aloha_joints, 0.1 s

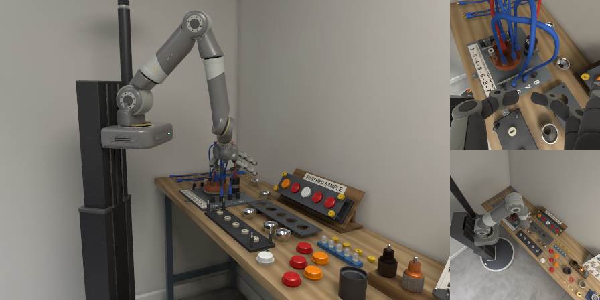R joints -1 37 7 135 68 38 -89, 402 206 168, -6 58 -81, 99 16 5, 20, tips 0 -23 158, 30 124 157, 0 21 160, -30 123 158. Torso joints 978. Base. Camera 750 -1318 558, -23 96 -18, 97 23 1
[-0.010, 0.650, 0.120, 2.351, 1.183, 0.656, -1.554, 0.13, 0.000, -0.023, 0.158, 0.030, 0.124, 0.157, 0.000, 0.021, 0.160, -0.030, 0.123, 0.158, 0.978, 0.000, 0.000, 0.000]

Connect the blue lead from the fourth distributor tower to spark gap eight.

[-0.170, 0.480, 0.043, 2.304, 0.835, 0.706, -1.214, 0.13, 0.000, -0.023, 0.158, 0.030, 0.124, 0.158, 0.000, 0.021, 0.160, -0.030, 0.123, 0.158, 0.978, 0.000, 0.000, 0.000]
